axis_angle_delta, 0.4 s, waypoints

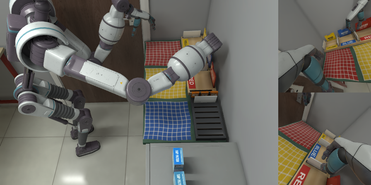R 869 -353 119, 1 -1 -100, 44 90 0, 14, tips 22 41 153, 30 76 155, 6 76 155. L 654 -28 202, 0 0 -100, -100 0 0, 119, tips 21 14 152, 30 -130 154, 6 -130 154. Base. Camera 192 -1179 1125, 20 59 -78, 91 -41 -8

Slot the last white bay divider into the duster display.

right position: -6.7 -14.4 2.7; rotation: 0.94 -0.34 0.00 6.2; gripper: 1.4; thumb: 0.0 0.0 0.0; index: 0.0 0.0 -0.1; middle: 0.0 0.0 0.0
left position: 0.0 0.0 0.0
base: 0.0 0.0 0.0
